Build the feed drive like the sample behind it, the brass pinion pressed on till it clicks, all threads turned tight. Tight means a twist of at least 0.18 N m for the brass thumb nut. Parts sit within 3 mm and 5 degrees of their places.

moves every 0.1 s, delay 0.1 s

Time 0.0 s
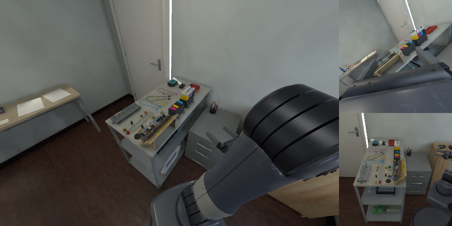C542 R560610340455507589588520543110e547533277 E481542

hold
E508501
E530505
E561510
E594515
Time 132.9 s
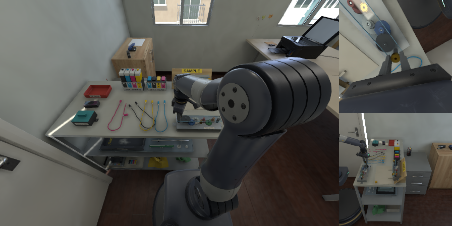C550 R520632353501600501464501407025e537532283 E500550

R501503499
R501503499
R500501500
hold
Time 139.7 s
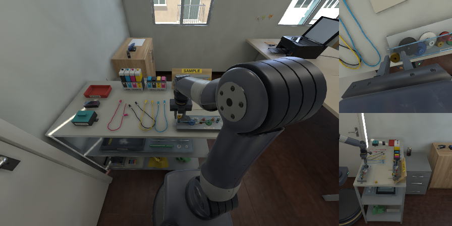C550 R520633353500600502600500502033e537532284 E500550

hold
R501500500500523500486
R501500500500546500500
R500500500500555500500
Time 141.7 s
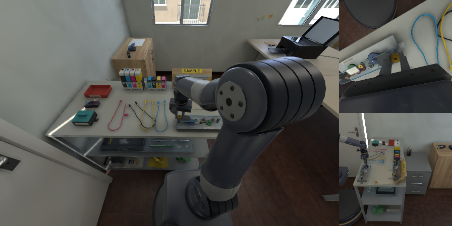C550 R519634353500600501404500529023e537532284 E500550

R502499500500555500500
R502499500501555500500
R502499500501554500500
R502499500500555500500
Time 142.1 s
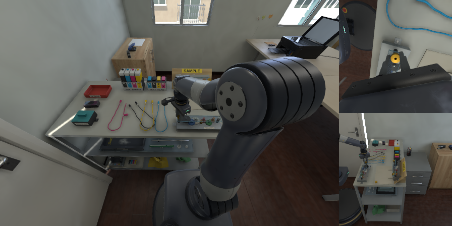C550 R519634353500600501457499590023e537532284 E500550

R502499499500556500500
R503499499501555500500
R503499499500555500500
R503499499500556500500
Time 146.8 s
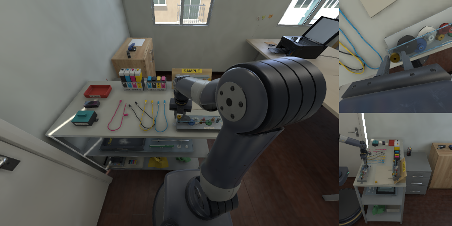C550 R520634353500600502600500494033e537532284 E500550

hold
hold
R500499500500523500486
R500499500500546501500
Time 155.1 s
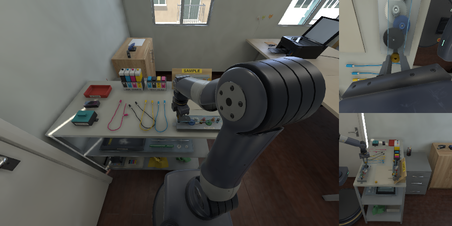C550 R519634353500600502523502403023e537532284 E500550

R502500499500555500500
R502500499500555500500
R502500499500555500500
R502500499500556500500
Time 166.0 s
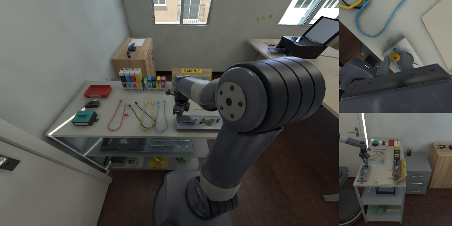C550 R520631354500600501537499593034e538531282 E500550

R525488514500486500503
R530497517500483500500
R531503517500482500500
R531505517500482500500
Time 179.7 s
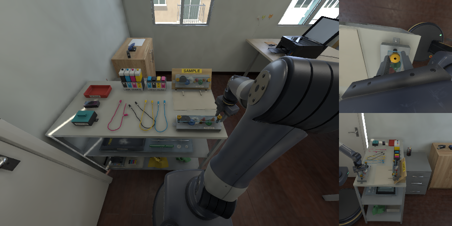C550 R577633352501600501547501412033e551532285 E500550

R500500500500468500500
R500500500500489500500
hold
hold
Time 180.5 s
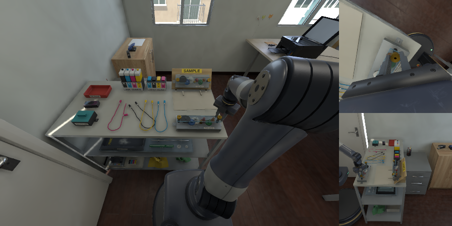C550 R577633352501600501552501415024e551532285 E500550

R502499499500556500500
R502499499500556500494
R502500499500555500500
R502500499500555500500
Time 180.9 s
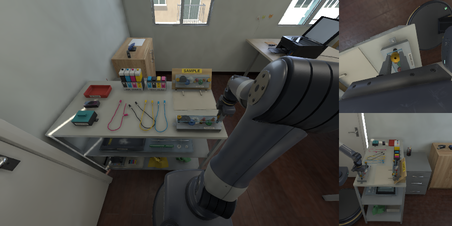C550 R577633352501600501482501402023e551532285 E500550

R502499499500556500500
R502499498500555500500
R501499498500556500500
R501499498500556500500
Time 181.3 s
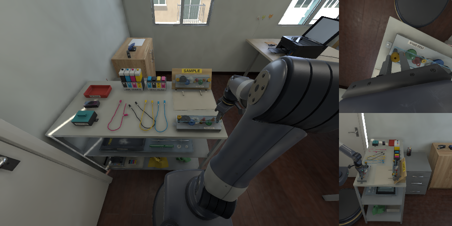C550 R577633352501600501415501447023e551532285 E500550

R501500498500555500500
R501500498500556500500
R501499498500556500500
R501499498500555500500
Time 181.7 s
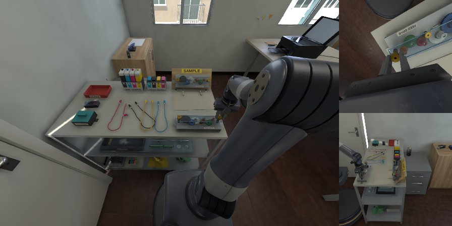C550 R577633352501600501404501529023e551532285 E500550

R501499498500556500500
R500499498500555500500
R500500498500555500500
R500500498500555500500
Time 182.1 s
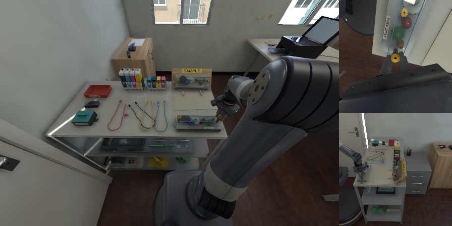C550 R577633352501600501457500590023e551532285 E500550

R500499499500555500500
R500499499501554500500
R500499499501555500500
R500500499500556500500
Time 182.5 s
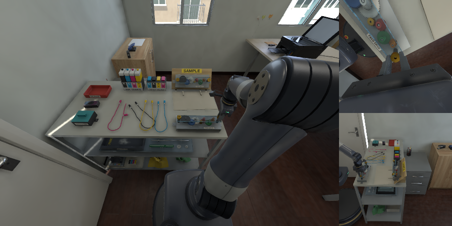C550 R577633352501600501538499593023e551532285 E500550

R500500499500556500500
R500500499501556500500
R500500499501555500500
R501499500500552500500
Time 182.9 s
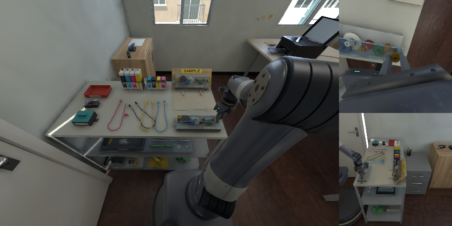C550 R577633352501600501594499534023e551532285 E500550

R501499500500531500500
R501499500500511500500
hold
hold
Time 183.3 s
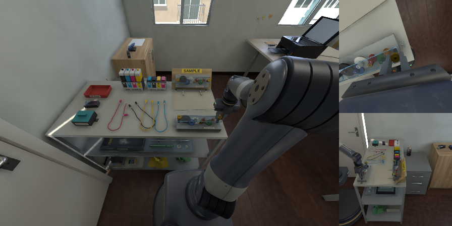C550 R577633352501600501599499485023e551532285 E500550

R501499500500476500510
R501499500500453500500
R500500499500445500500
R500500499500445500500
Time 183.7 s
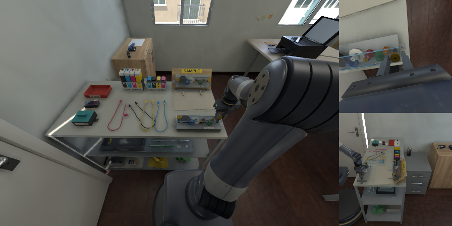C550 R577633352501600501598499519033e551532285 E500550

R500500500500444500500
R500500500500444500500
R500500500500446500500
R500499499500445500500
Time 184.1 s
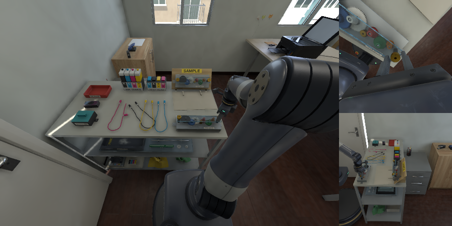C550 R577633352501600501552498585033e551532285 E500550

R500499499500444500500
R500500500500445500500
R501500500500446500500
R501500500500445500500
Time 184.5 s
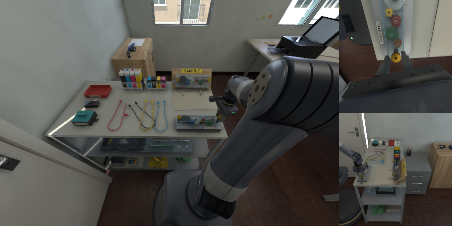C550 R577633352501600501471499596033e551532285 E500550

R500499499500445500500
R500499499500445500500
R500500500500445499500
R500500500500445499500
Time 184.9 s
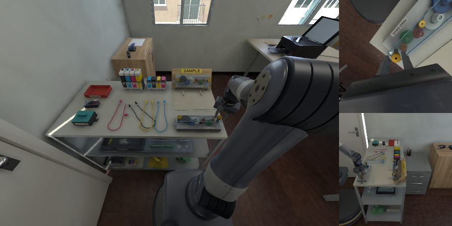C550 R577633352501600502409500542033e551532285 E500550

R500500499499444500500
R500500499499445500500
R500500500500445500500
R500499500500445500500
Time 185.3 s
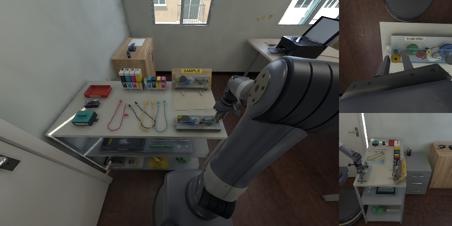C550 R577633352501600501408502462033e551532285 E500550

R501499500500446500500
R500500500500444500500
R500500499500445500500
R500500499500445500500
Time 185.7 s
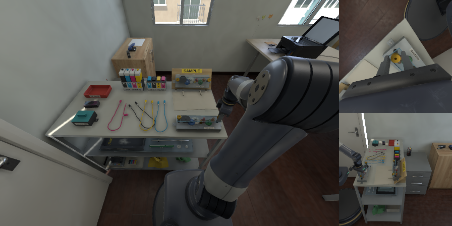C550 R577633352501600501467501406033e551532285 E500550

R500499500500445500500
R500499500500445500500
R500500500500445499500
R501500499500449500500
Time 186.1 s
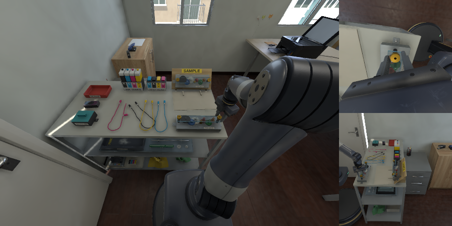C550 R577633352501600501548501412033e551532285 E500550

R500500499500467500500
hold
R500499500500498500500
hold
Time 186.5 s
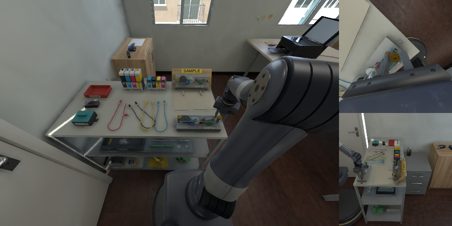C550 R577633352501600501584499445033e551532285 E500550

hold
R500500499500524500486
R500500499500547500500
R500500500501555500500
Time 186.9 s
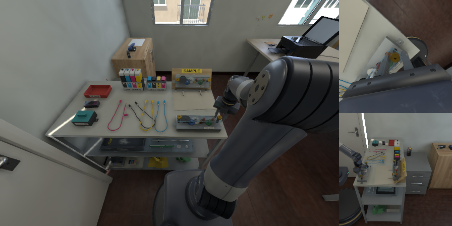C550 R577633352501600501576500435032e551532285 E500550

R502500499500555500500
R502500499500556500500
R502500499500555500494
R502500499500555500500
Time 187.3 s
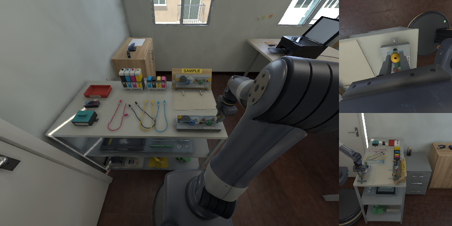C550 R577633352501600501502501400024e551532285 E500550

R502500499500556500500
R502500499500556500500
R502500498500556500500
R501500498500556500500
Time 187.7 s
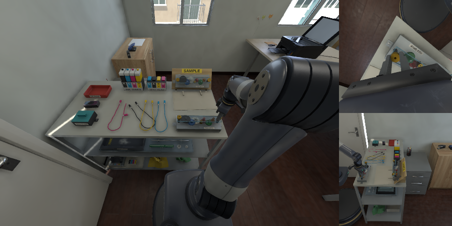C550 R577633352501600501421502439023e551532285 E500550

R501500498500555500500
R501500498500554500500
R501500498500556500500
R501500498500555500500
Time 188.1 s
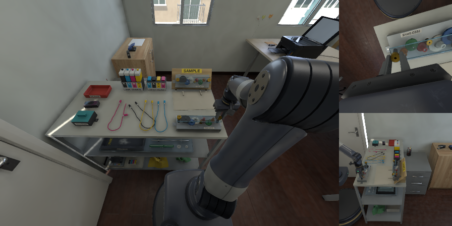C550 R577633352501600501400501508023e551532285 E500550

R501500498500556500500
R501500498500555500500
R500500498500554500500
R500500498500555500500
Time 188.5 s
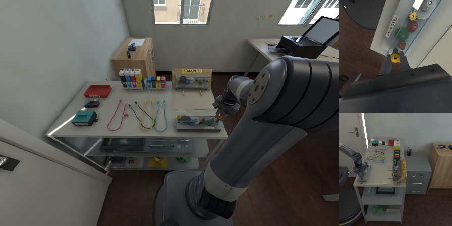C550 R577634352501600501447500585023e551532285 E500550

R500500498500556500500
R500500499501556500500
R500500499501556500500
R500500499500554500500
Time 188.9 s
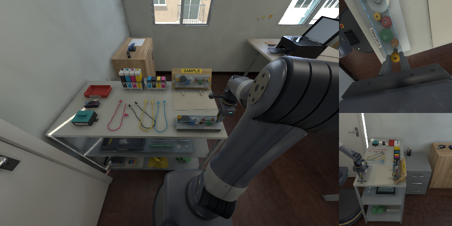C550 R577634352501600501528499596023e551532285 E500550

R500500499500555500500
R500500499501556500500
R500500499501556500500
R500500499500556500500
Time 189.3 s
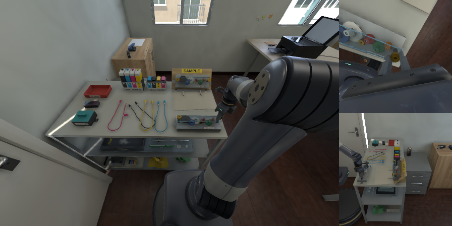C550 R577634352501600501585498553023e551532285 E500550

R501500500500552500500
R501500500500532500500
R501500500500511500500
hold
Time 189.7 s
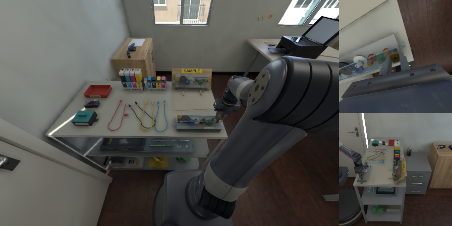C550 R577634352501600501599499487023e551532285 E500550

hold
R501500500500476500510
R501500500500453500500
R501500500500444500500
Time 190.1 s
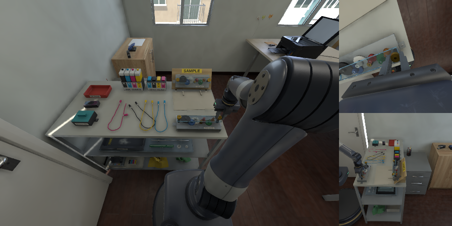C550 R577634352501600501600499498028e551532285 E500550

R500499499500445500500
R500499499500444500500
R500499500500444500500
R500500500500445500500
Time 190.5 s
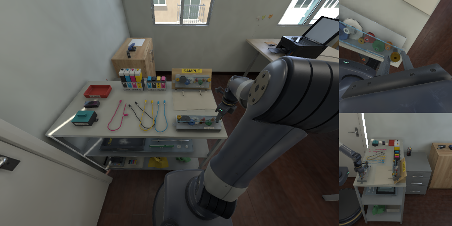C550 R577634352501600501568498573033e551532285 E500550

R500500500500444500500
R500500499500445500500
R500500499500445500500
R500500500500445500500
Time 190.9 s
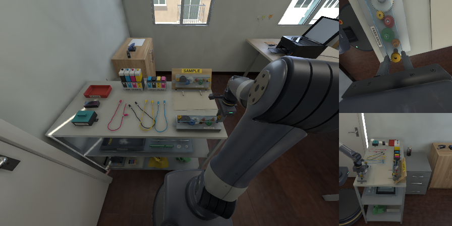C550 R577634352501600501491499600033e551532285 E500550

R500499500500445499500
R500499500500445499500
R500500499499445500500
R501500499499445500500
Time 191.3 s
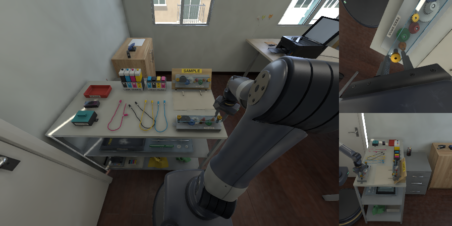C550 R577633352502600502420500560033e551532285 E500550

R501500500500444500500
R500499500500445500500
R500500499500445500500
R500500499500445500500
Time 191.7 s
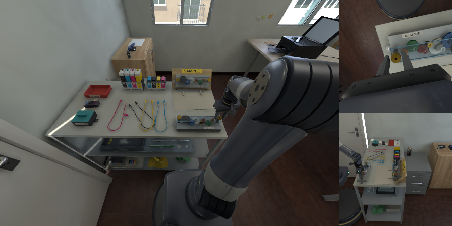C550 R577634352501600501402501481033e551532285 E500550

R500500500500445500500
R500499500500444500500
R500499500500444500500
R500500500500445499500
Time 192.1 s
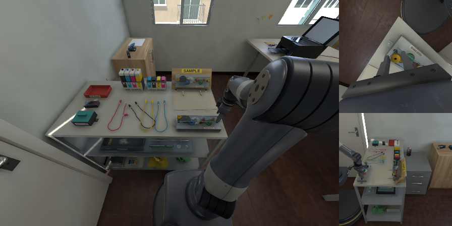C550 R577634352501600501448502414033e551532285 E500550

R500500499500446499500
R500500499500446500500
R501499499500444500500
R501500500500445500500
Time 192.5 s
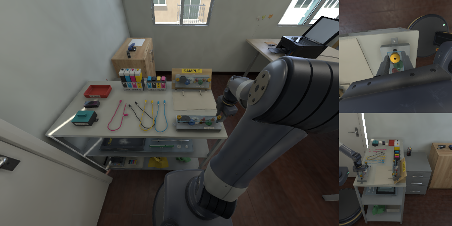C550 R577634352501600501528501404033e551532285 E500550

R500500500500449500500
R500500500500467500500
hold
hold
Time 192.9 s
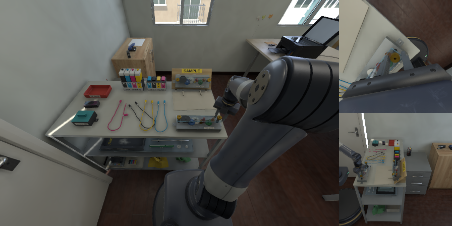C550 R577634352501600501583500444033e551532285 E500550

R500499499500500500500
hold
R500500500500504500486
R500500500500523500500
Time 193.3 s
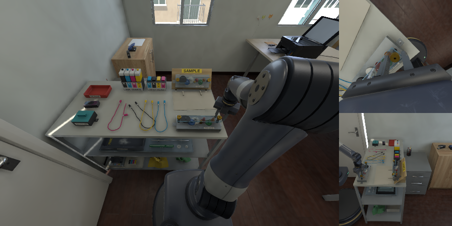C550 R577634352501600501583500444029e551532285 E500550

R500500500500544500500
R501500499500554500500
R501500499500555500500
R501500499500555500492
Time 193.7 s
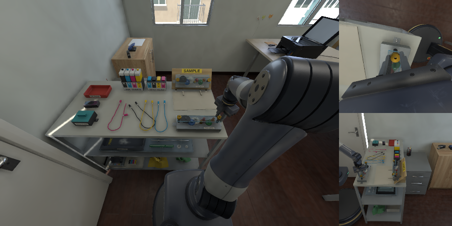C550 R577634352501600501534501406025e551532285 E500550

R501500499500556500500
R501500499500556500500
R501500499500555500500
R501500499500556500500
